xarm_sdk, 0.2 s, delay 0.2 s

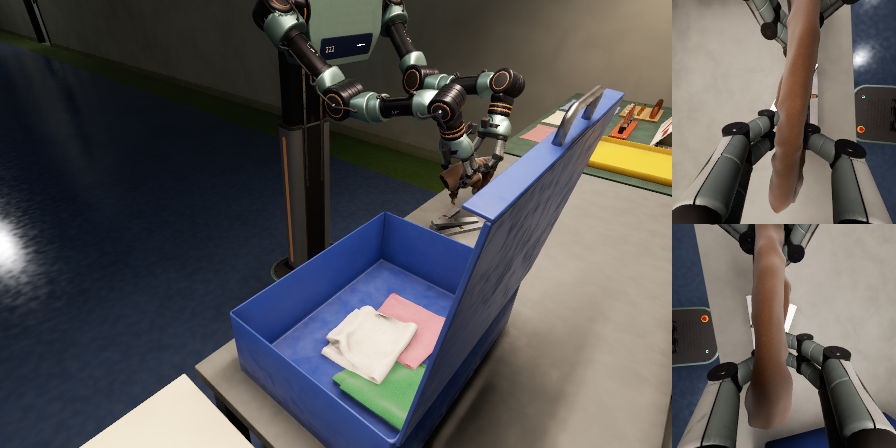R 646 -58 992, 11 39 -92, 99 -2 11, 0, tips 0 -9 143, 12 2 144, -12 2 144. L 646 46 993, 11 -39 -91, -99 -2 -11, 0, tips 0 12 142, 12 0 145, -12 1 144. Base. Camera 1125 -960 1458, -62 57 -54, 67 74 0
right.set_servo_cartesian([645.6, -57.9, 992.0, 173.3, -22.7, 91.3])
right.set_gripper_position(0)
right.move_thumb(0.0, -8.9, 143.0)
right.move_index(11.5, 2.2, 144.0)
right.move_middle(-11.5, 1.6, 144.1)
left.set_servo_cartesian([645.7, 46.5, 993.0, -173.1, -23.0, -91.5])
left.set_gripper_position(0)
left.move_thumb(0.0, 12.5, 142.5)
left.move_index(11.5, 0.4, 144.8)
left.move_middle(-11.5, 1.4, 143.9)
base.move(0.0, 0.0, 0.0)

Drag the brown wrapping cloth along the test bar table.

right.set_servo_cartesian([645.5, -58.1, 992.0, 173.3, -22.7, 91.3])
right.move_thumb(0.0, 10.0, 132.6)
right.move_index(11.5, -11.7, 136.3)
right.move_middle(-11.5, -13.2, 136.9)
left.set_servo_cartesian([645.6, 46.7, 994.0, -173.1, -23.0, -91.6])
left.move_thumb(0.0, -6.0, 133.5)
left.move_index(11.5, 16.7, 135.6)
left.move_middle(-11.5, 16.3, 135.7)
base.move(0.4, 13.0, 0.3)
